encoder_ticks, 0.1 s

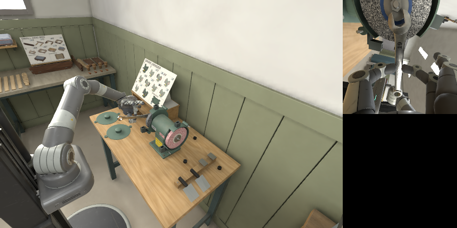R joints -60 64 -29 75 -99 148 60, 516 174 211, -10 -99 5, 23 2 97, 12, tips 0 -21 159, 30 94 176, 0 14 161, -30 94 176. Torso joints 759. Base. Camera 125 -645 882, 52 62 -58, 79 -61 5
1364,2780,1723,2901,927,3737,2732,12,0,-21,159,30,94,176,0,14,161,-30,94,176,759,0,0,2048

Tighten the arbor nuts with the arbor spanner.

1365,2779,1724,2900,928,3737,2733,0,0,-12,154,30,95,176,0,0,153,-30,95,176,759,0,0,2048
